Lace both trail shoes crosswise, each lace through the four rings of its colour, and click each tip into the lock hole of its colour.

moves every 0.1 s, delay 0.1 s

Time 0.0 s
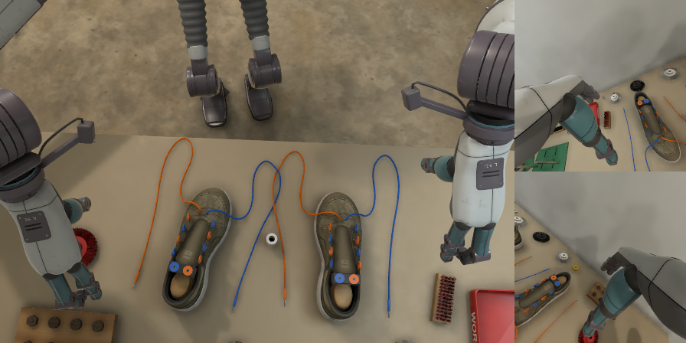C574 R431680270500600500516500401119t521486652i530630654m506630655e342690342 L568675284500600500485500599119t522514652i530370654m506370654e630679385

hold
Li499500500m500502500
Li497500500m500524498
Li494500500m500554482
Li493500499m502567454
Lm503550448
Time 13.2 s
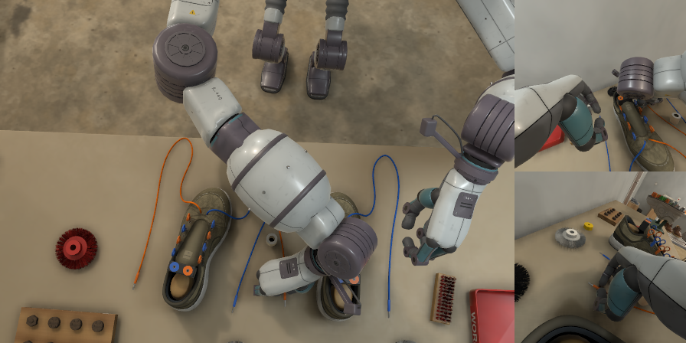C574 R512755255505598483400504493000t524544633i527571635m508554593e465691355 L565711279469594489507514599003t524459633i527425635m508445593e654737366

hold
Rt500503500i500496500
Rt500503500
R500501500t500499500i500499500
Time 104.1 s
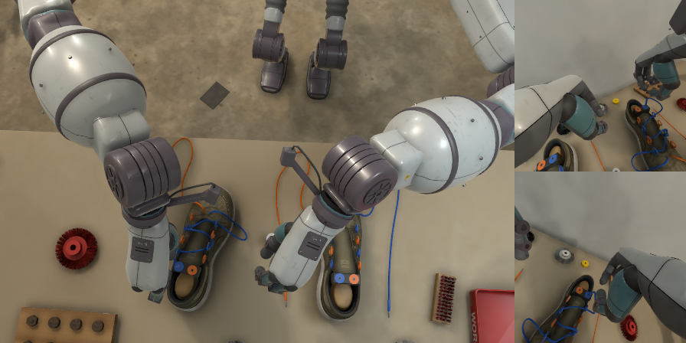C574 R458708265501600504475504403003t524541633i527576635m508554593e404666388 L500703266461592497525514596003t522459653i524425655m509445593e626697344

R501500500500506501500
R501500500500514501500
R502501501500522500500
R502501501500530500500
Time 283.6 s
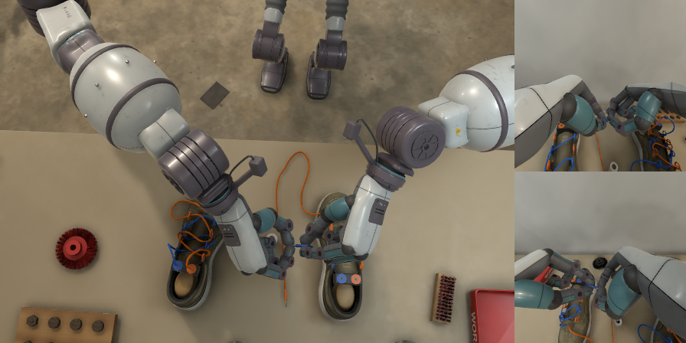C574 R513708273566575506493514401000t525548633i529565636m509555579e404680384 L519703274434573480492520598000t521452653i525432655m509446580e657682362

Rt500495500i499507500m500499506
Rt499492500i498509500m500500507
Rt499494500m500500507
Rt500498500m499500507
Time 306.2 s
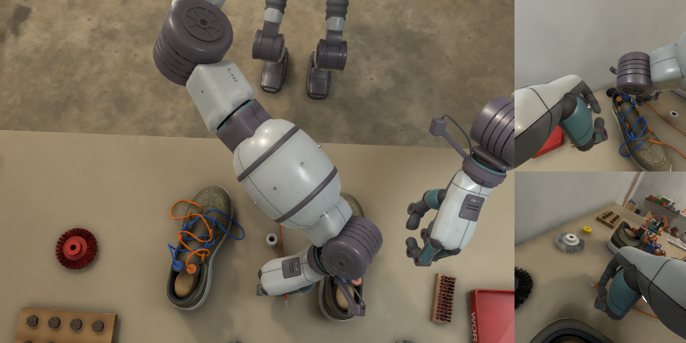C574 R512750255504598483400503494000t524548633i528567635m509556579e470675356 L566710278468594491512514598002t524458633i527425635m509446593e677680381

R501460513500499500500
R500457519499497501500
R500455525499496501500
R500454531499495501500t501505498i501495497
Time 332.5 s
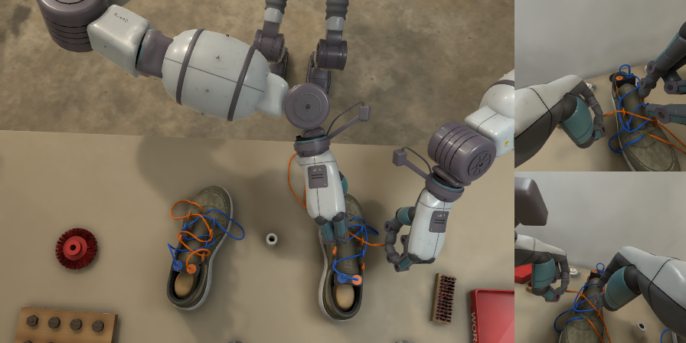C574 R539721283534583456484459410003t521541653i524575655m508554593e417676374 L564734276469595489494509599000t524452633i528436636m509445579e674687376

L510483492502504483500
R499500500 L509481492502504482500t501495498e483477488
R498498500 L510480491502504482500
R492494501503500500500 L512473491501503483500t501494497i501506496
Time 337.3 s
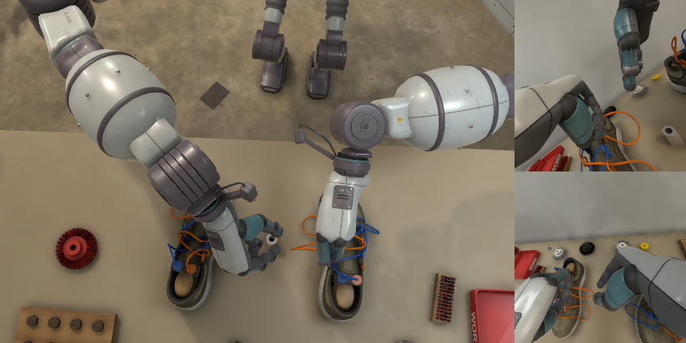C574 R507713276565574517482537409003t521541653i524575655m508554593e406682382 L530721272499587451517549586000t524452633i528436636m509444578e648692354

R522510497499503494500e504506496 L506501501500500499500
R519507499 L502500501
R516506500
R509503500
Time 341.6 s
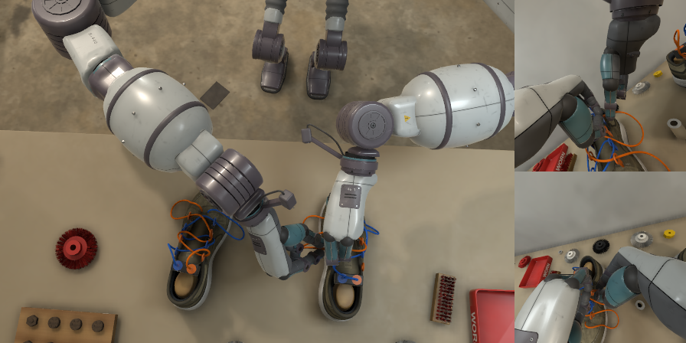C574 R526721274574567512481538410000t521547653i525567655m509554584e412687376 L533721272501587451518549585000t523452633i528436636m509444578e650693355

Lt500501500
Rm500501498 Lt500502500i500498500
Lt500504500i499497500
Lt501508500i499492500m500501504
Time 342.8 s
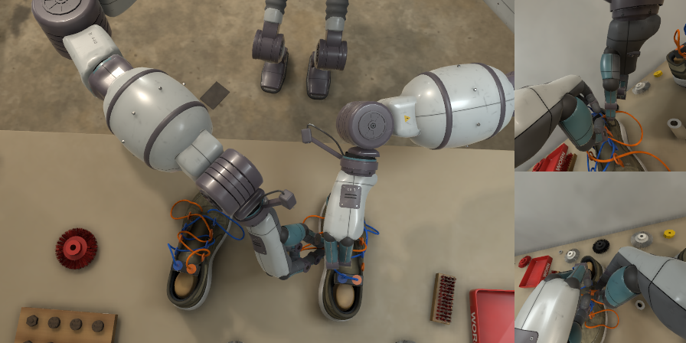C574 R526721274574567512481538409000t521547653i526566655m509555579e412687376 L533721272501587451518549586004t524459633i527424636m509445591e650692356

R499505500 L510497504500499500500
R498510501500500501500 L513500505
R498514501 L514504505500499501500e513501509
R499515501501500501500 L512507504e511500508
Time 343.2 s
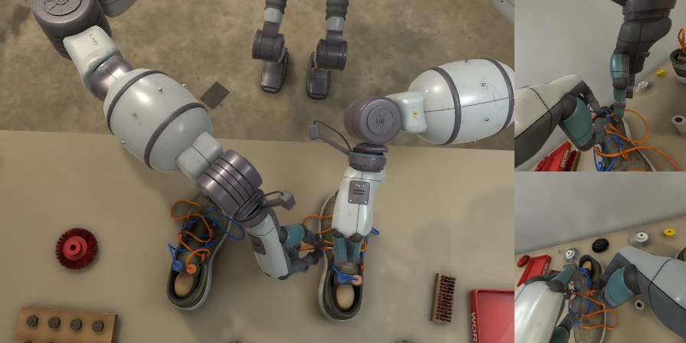C574 R526724274573567512481538409000t521547653i526566655m509555579e412688376 L538720274501587450517549586004t524459633i527424636m509446592e654693358

R500514501 L508507502500499501500e507502505
R500510500 L503505501
R500506499 L500503499
hold
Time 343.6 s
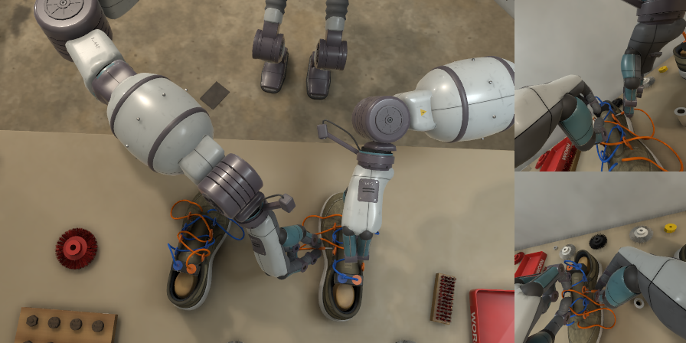C574 R526729274573568513480538410000t521547653i526566655m509555579e411690376 L541723275500587450516549586004t524459633i527424636m509446592e657693360

R500501500 L500500500
hold
hold
hold
R500501500499501498500 L499500500500500497500
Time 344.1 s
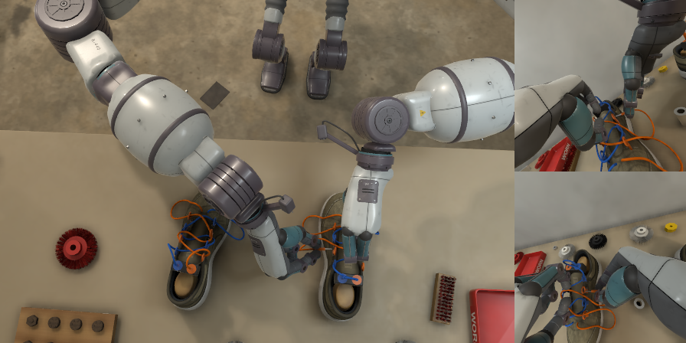C574 R526730274573568513480538410000t521547653i526566655m509555579e412690376 L541723275500587450516549586004t524459633i527424636m509446592e657693360

R500502500499502495500 L498499500500499494500
R500504501499503491500 L495499500501499490500
R500505501498503488500 L493499500501499486500
R500506501497503486500e487519509 L493499499501498484500
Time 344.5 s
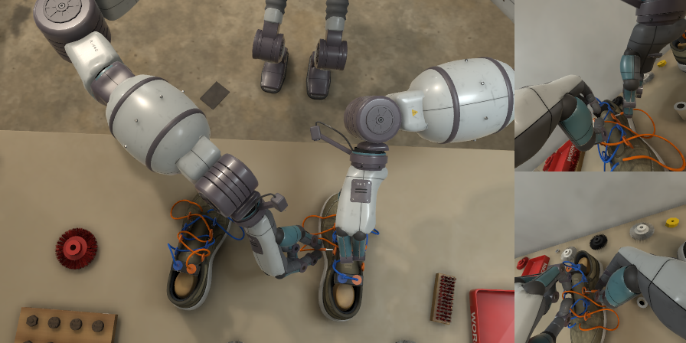C574 R526731274579561509481539410000t521547653i526566655m509555579e409693378 L540723275510587451520546586004t524459633i527424636m509446592e654692358

R501506500497504486500 L494499499501498485500e476483487
R503504500498503488500 L495501499501498487500
R505501501498502491500 L497502499501499490500
R506499500 L498506499
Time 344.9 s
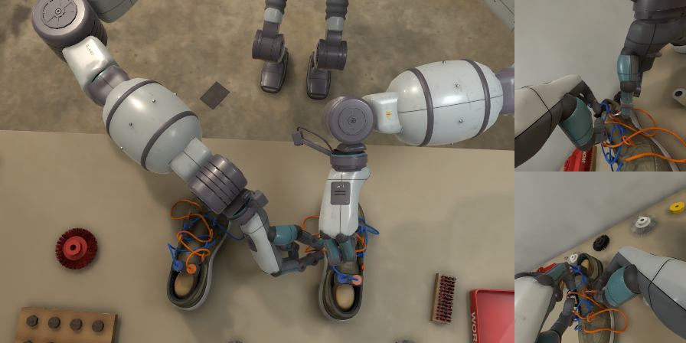C574 R527732274589545504484538409000t521547653i526566655m509555579e405701381 L539723275530583452527541587004t524459633i527424636m509446592e644686353

R508496499500501498500 L499507497500500498500
R509494499 L499508497
R507495500500500500500 L499508497
R504496500 L499506497
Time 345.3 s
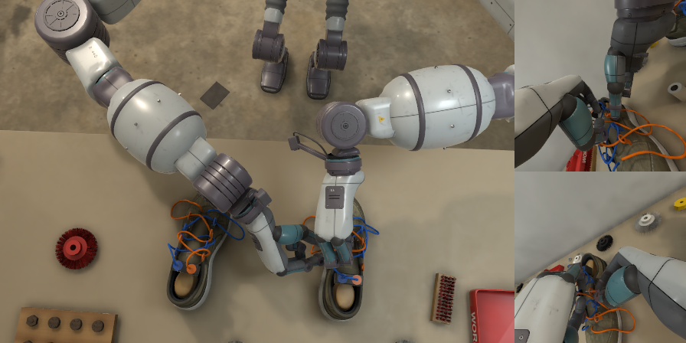C574 R531730274590543502484538409000t521547653i526566655m509555579e405702381 L538726274532582453528539587004t524459633i527424636m509446592e642686351

R503498500 L500504498
hold
hold
Li500501500
hold
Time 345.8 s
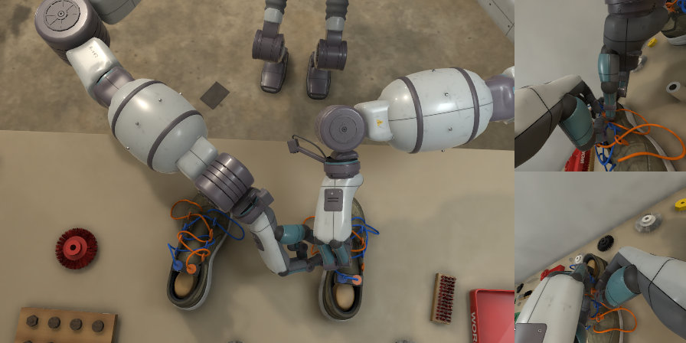C574 R531730274590543502484538409000t520547653i526566655m509555579e406702380 L538727273532582453529539587003t524459633i527424636m509446592e642687351

hold
L500500500
hold
hold
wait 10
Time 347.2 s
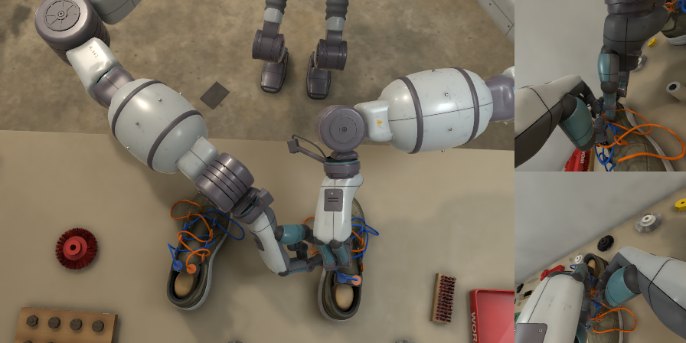C574 R531730274590543502484538409000t520547653i526566655m509555579e406701380 L538727273532582453529539587003t524459633i527425636m509446592e642687351

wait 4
L501500500500500502500
L501500500499500505500
L501500500499500507500
L501500500499501509500
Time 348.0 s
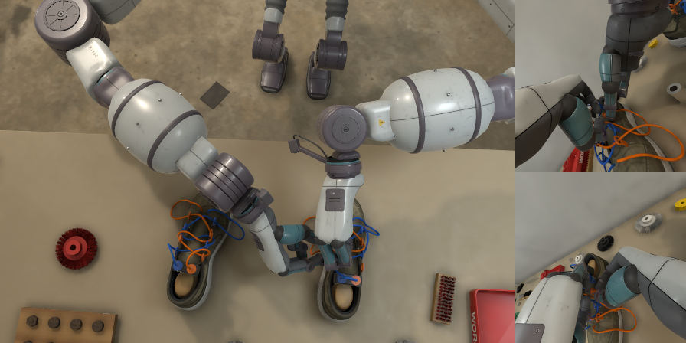C574 R531730274590543502484538409000t520547653i526566655m509555579e406701380 L538727273530583452527541587003t524459633i527425636m509446592e643688351

L502500500499501508500
L502500500499500505500e508502504
hold
L500499500500500501500
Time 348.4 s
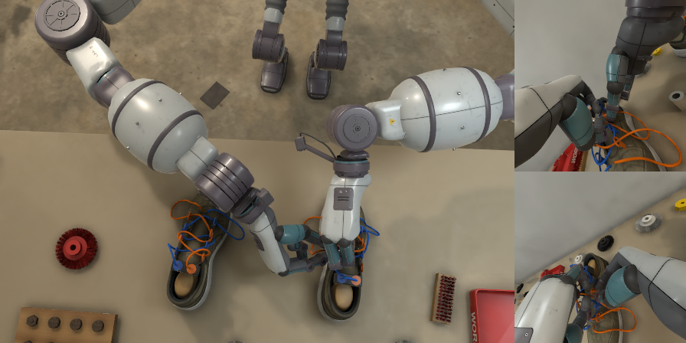C574 R531729274590543502484538409000t520547653i526566655m509555579e406702380 L538727273520585451523544587003t524459633i527425636m509446592e646691353

L500500500
hold
hold
Lt500499500i500502500
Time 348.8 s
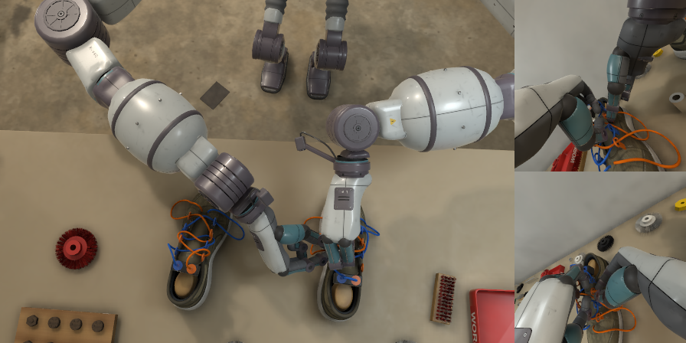C574 R531729274590543502484538409000t520547653i526566655m509555579e406702380 L538727273520585451523545587003t524459633i527425636m509446592e647691353

Lt500495500i501505500
R502500500 Li501505500
Lt500495500i501506500
Lt500496500i500505500
Lt500497500i500505500
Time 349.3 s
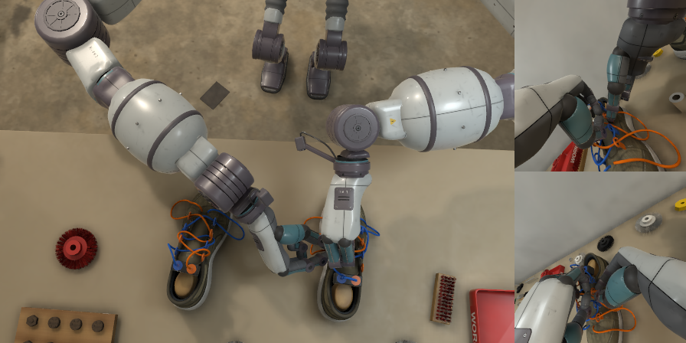C574 R531729273590543502484538409000t520547653i526566655m509555579e406702380 L538727273520585451523545587000t524454633i528431636m509446592e647691353

Lt500496500
Lt500500499i500501499
Lt501498498i501503498m500500499
Lt501498498i501504498m500500497
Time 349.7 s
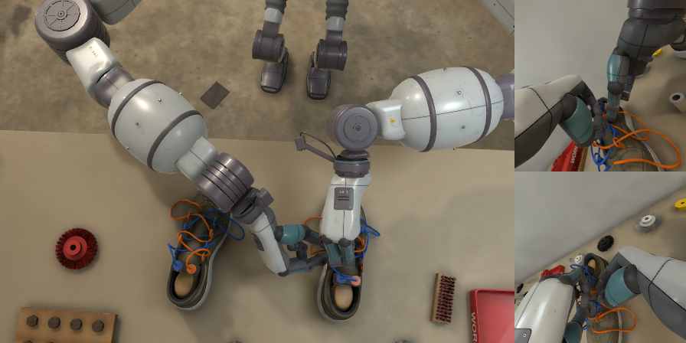C574 R531729273590543502484538409000t520547653i526566655m509555579e406702380 L538727273520585451523545587000t524451634i528434636m509446592e647691353

Lt501497498i501504498m500501496
Lt501496498i501504498m500500496
Li501505497m500500496
Lt501495498m500500496
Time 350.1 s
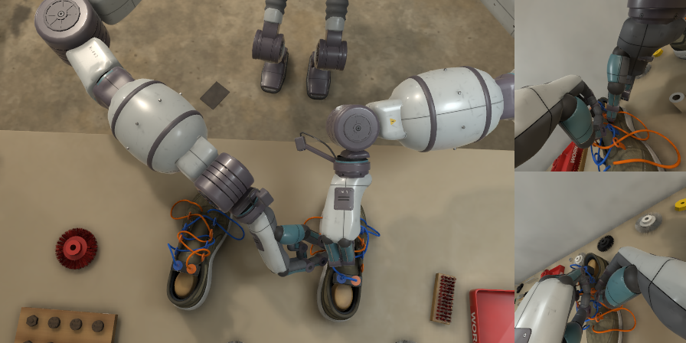C574 R531729273590543502484538409000t520547653i526566655m509555579e406702380 L538727273520585451523545587000t524452633i528435636m509446588e647691353

Li501506497m500500496
Lt501494497m500500496
Lt501493497i501507496m500500496
Lm500500496
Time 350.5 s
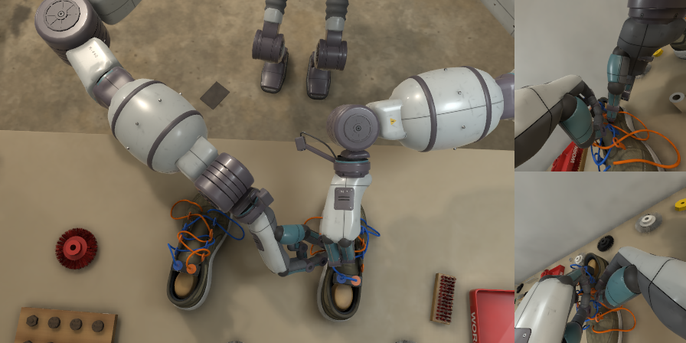C574 R531729273590543502484538409000t520547653i526566655m509555579e406702380 L538727273520585451523545587000t524452633i529435636m509446583e647691353

Lt501492496m500499497
Li501508496m500499498
hold
hold
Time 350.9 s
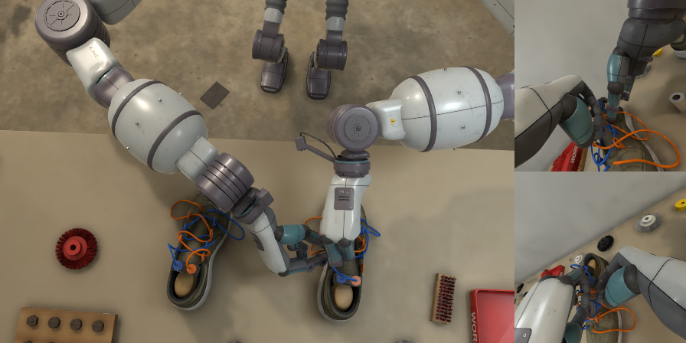C574 R531729273590543502484538409000t520547653i526566655m509555579e406702380 L538727273520585451523545587000t524451633i528435636m509445579e647691353

Li502508495m500499499
Lt502491495
hold
Lt501491495
hold
Rm500501499
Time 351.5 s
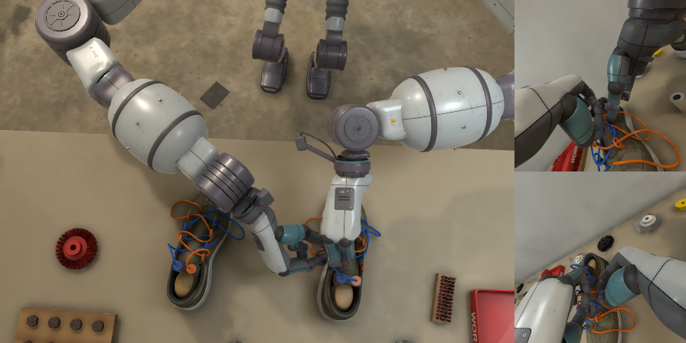C574 R531729273590543502484538409000t520547653i526566655m509555579e406702380 L538727273520585451523545587000t524451633i529435636m509444578e647691353

Rt502512496i501489496m500500501
Rt502504498i500497498m500499506
Rt502497500i499506500m500501509
Rt502495500i499508500m500499511
Rt501494501i498509501m500500509
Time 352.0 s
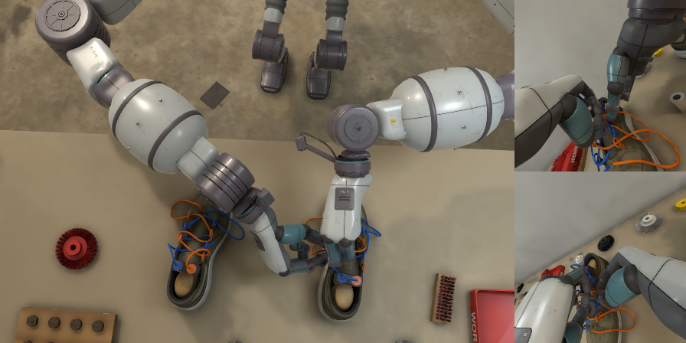C574 R531729273590543502484538409000t520546653i525567655m509555582e406702380 L538727273520585451523545587000t524451633i529435636m509444578e647691354

Ri499507501
Rt500498500i499506500m500500502
hold
R498500500t500501500
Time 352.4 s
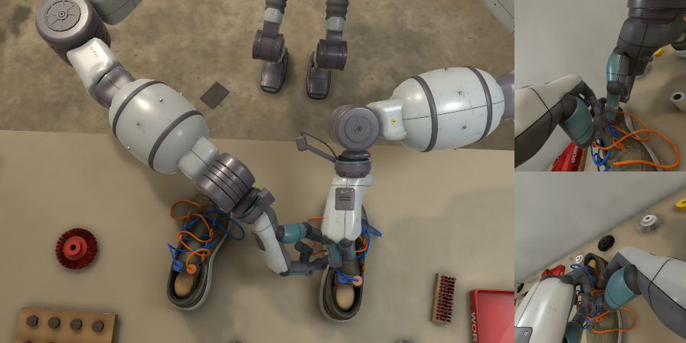C574 R532729274590543503484538409005t521540653i524576655m509555593e406702380 L539727273520585451523545587000t524451633i529435636m509444578e647691354

R496500500i500499500
R492500500i500497500
R489499500 L499500500
R488499500 L501499500500501501500
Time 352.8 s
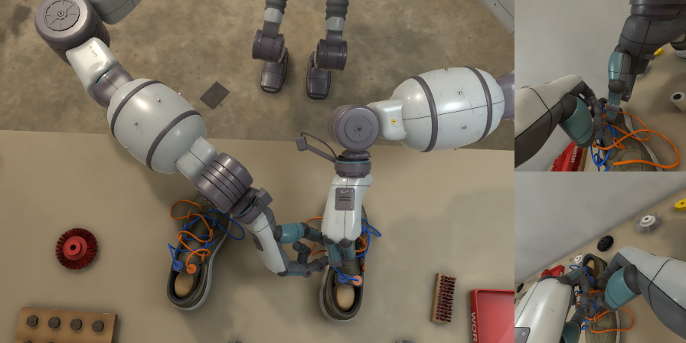C574 R530729274590543503484538409004t521541653i524577655m509555593e405702381 L539727273520585451523545587000t524451633i529435636m509444578e647691354

R488499500 L504499499500501503500
R489499500 L507498499500501504500
R491498500 L510497499500501504500
R492499501 L510498498500501504500
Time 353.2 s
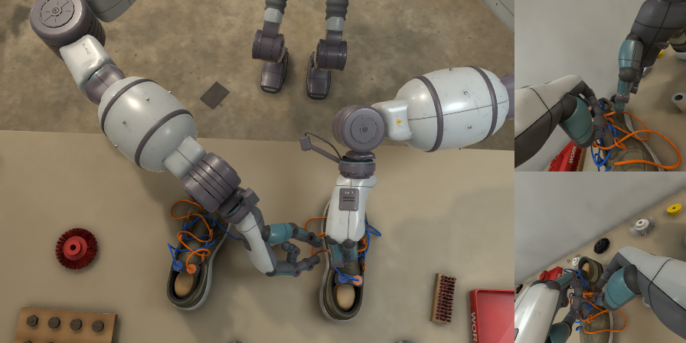C574 R525729273590543502484538409003t521541653i524575655m509555593e402703383 L539727272517586451522545586000t524451633i529435636m509444578e650692355

R491499500 L510499498500501504500
R492499500 L507499498500501504500
R494499500 L505499499500501503500
R497499500 L503500499500501502500
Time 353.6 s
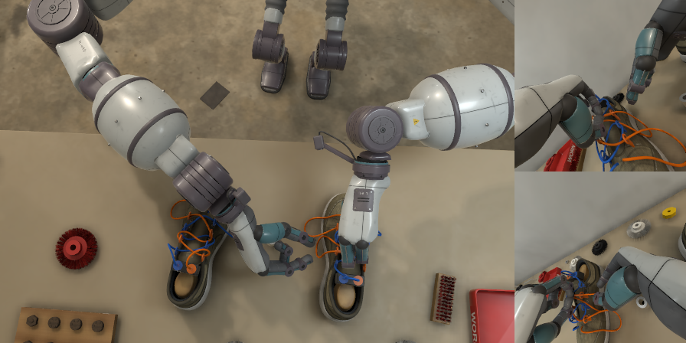C574 R521728274590543502484538409003t521541653i524575655m509555593e401703385 L544726272510586451521547586000t524451633i529435636m509444578e655693358

hold
hold
hold
hold
hold
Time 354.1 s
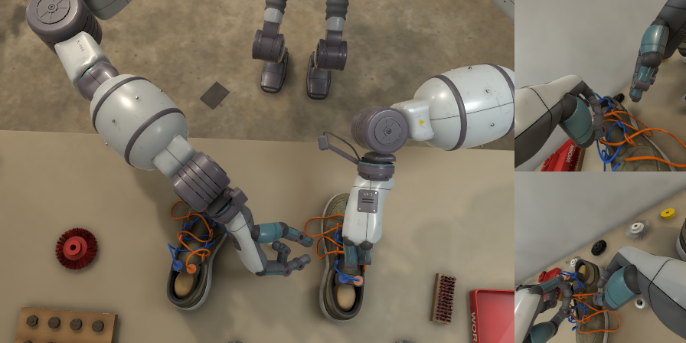C574 R521728274590543503484538409003t521541653i524575655m509555593e400703385 L544726271508587451521547586000t524451633i529435636m509444578e656694359

L501499501e501495501
L502498501
L504496501
L505494501
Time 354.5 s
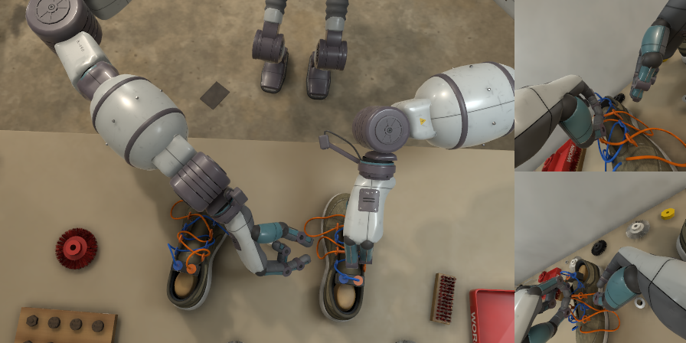C574 R521728274590543503484538409003t521541653i524575655m509555593e400703385 L545726272508587451521547586000t524451633i529435636m509444578e656692360

L506493501
L507493501
R501498501499500502500 L507494500501501502500
R503495501497501505500 L506494499502501504500t503491495
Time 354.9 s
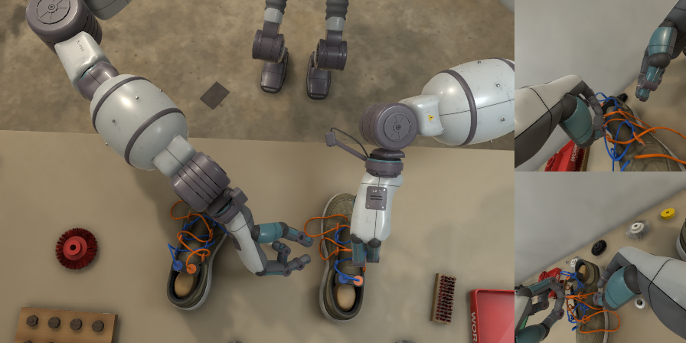C574 R521728274590543502484538409003t521541653i524575655m509555593e400703385 L547723272508587451521547586000t524451633i529435636m509444578e659692361

R506489502493502509500e502476498 L505496497504502508500
R508484503490503513500 L503496496505504512500
R510481503488503516500 L502497495506505514500
R511482503487503518500 L502498495507505515500
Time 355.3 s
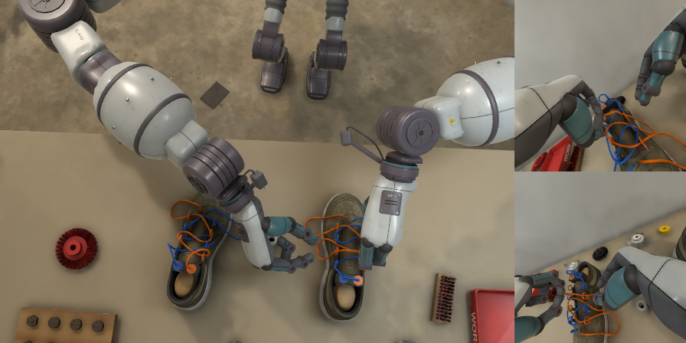C574 R523723274583556494476524406003t521541653i524575655m509555593e401694384 L548721271494590456518544588000t525451633i529435636m509444578e663693365

R511482503487504518500 L501498494507505516500e513506511
R511481503487504517500 L501498494506505516500e512503511
R511481504487503517500 L501498495506505516500
R511481504487503517500 L501498495507505516500
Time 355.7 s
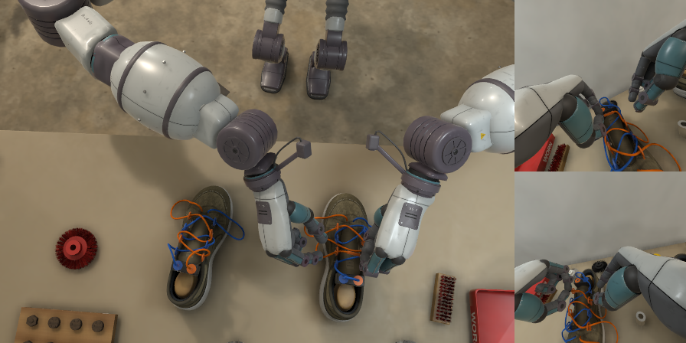C574 R527716275565573477468498405003t521541653i524575655m509555593e405683382 L548720269471590467516538591000t525451633i529435636m509444578e668695369

R512484504487504518500 L501500494507506516500
R512484503487504518500 L501499493506506516500
R513483504487503517500 L501500494506505516500
R512484504488504517500 L501499495507504516500
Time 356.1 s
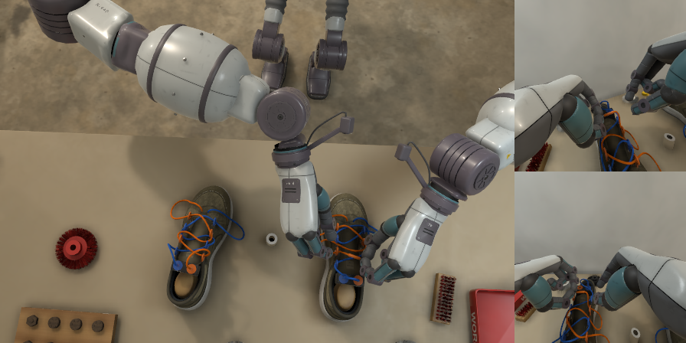C574 R531709276543580458468471410003t521541653i524575655m509555593e413674378 L547719267448583480515532593000t525451633i529435636m509444578e671698372

R511486503489504516500e522478492 L501499495506504514500
R511489501490503514500e523480492 L501500495505504513500e502504502
R510497497493502510500 L500500496504503509500
R510504495496501506500 L500499498502502505500
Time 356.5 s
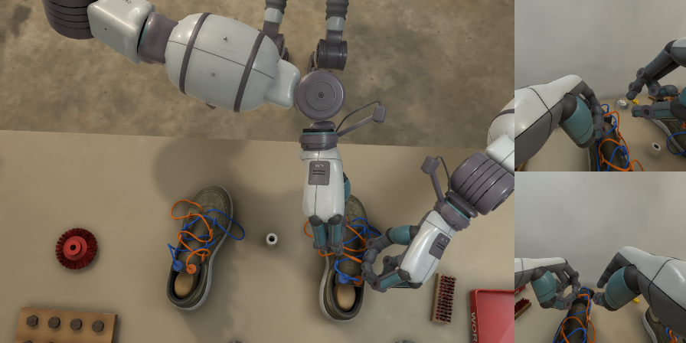C574 R535703276523579444472450418003t521541653i524575655m509555593e422665374 L547719265431572491515527595000t525451633i529435636m509444578e672701373

R509510493
R508512492
R506510493
R504506496
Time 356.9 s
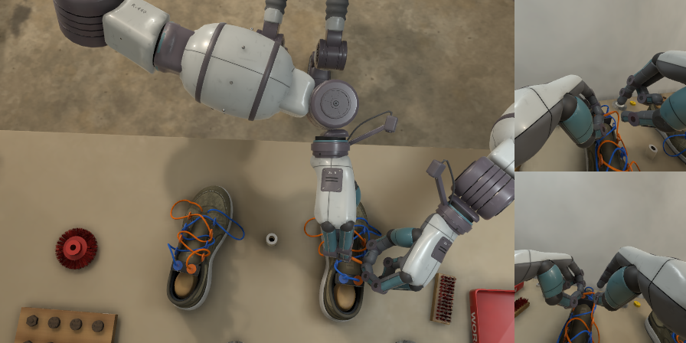C574 R538707273519579442473447419003t521541653i524575655m509555593e428666371 L546718265429570492515526595000t525451633i529435636m509444578e672701374

R502502498
hold
hold
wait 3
R502501499500500501500
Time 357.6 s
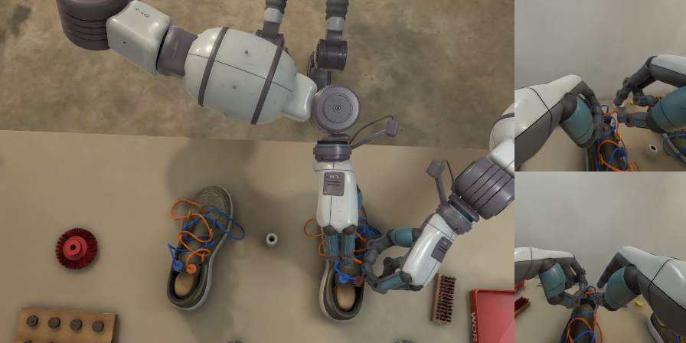C574 R539708272520579442473447419003t521541653i524575655m509555593e429667370 L546718265429570492515526595000t525451633i529435636m509444578e672701374

R503503498500500502500
R505504497501500503500
R506505496502500504500
R505505496501500503500
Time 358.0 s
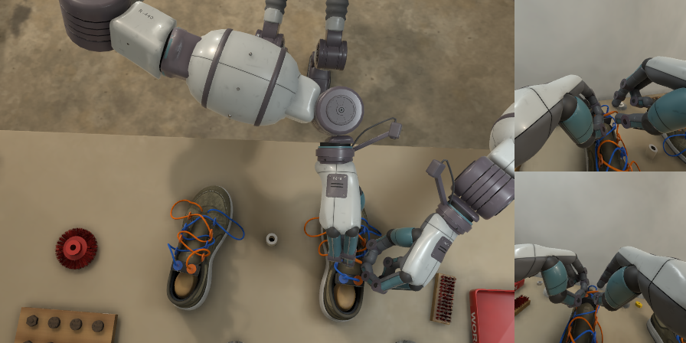C574 R540709271517580442475447419003t521541653i524575655m509555593e431667369 L546718265429570492515526595000t525451633i529435636m509444578e672701374

R504504496501500502500
R502503497
R501502498500500501500
hold
